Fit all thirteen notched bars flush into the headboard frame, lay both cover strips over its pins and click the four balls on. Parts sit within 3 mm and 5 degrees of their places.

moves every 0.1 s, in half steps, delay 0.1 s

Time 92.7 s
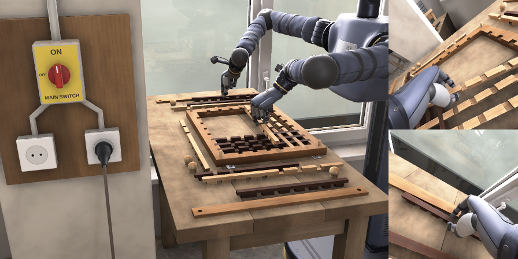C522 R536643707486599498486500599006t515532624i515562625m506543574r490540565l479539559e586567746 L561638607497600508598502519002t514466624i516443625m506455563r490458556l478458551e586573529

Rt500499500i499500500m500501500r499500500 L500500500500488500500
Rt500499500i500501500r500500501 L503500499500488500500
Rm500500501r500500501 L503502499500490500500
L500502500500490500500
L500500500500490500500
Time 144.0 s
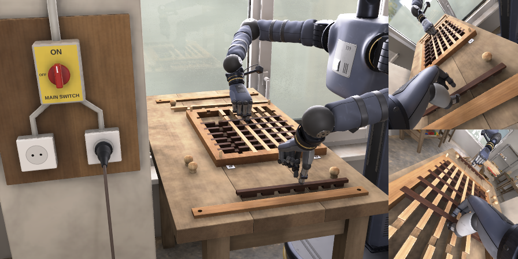C522 R550643627501600497521496402002t515535624i516558625m506545563r490543556l478542551e565574724 L571637504500600500519500402010t515471624i515435625m506457574r490460566l479461560e648572488

R500502500499500502500
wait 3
Rt500507498i501493498
Rt500501500i500499500
Rt500498500i500502500
Rt500497500i500503500
Rt500496500i500504500
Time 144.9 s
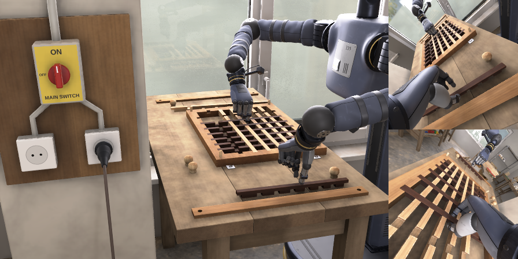C522 R550643627499600496521496402005t515533624i516560625m506545563r490543556l478542551e566574724 L571637504500600500519500402010t515471624i515435625m506457574r490460566l479461560e648572488

hold
Ri499503500m500500502r500499502l500499501
Rm500499507r500500504l501498505
R502488501m500500506r500499504l500498504
R502470501m500498506r500498506l501499506
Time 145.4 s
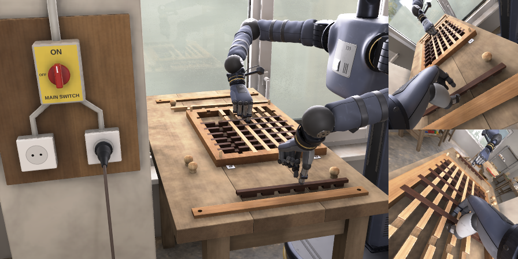C522 R550643627500600496521496402010t515529624i515565625m507544566r490543559l479540553e566574724 L571637504500600500519500402010t515471624i515435625m506457574r490460566l479461560e648572488

R496450514m500498504r500498505l500499504
R487434538502502501500m500499504r500500503l501499504e522468530
R477440566r500500502l500500502e536476547
R469464593503502499500r500500502e547492556
R463484611503504499500m500501502l500500501e554502560
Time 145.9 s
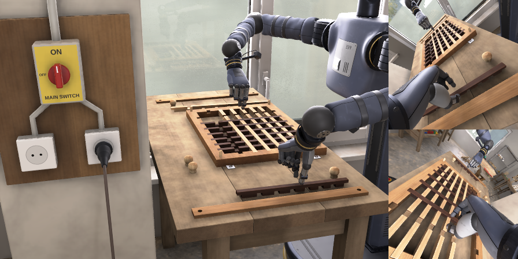C522 R546629638499600497520497402010t515529624i515565625m507543572r490541564l479539559e571568731 L571637504500600500519500402010t515471624i515435625m506457574r490460566l479461560e648571488

R462492614503504499500e554508555
R462500614e548506544
R462506612503502499500
R466514599504504500500
R475530581
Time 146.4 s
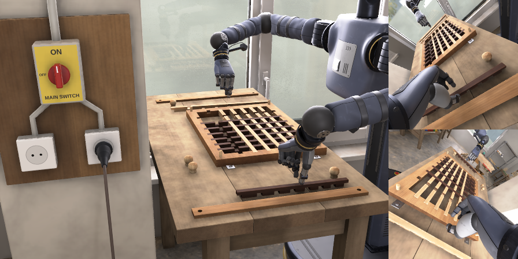C522 R536628669499600498516498401010t515529624i515565625m507543574r490541566l479539560e585570745 L571637504500600500519500402010t515471624i515435625m506457574r490460566l479461560e648572488

R482538554503500499500
R491538525503500499500
R498528505
R500512500
R500502500
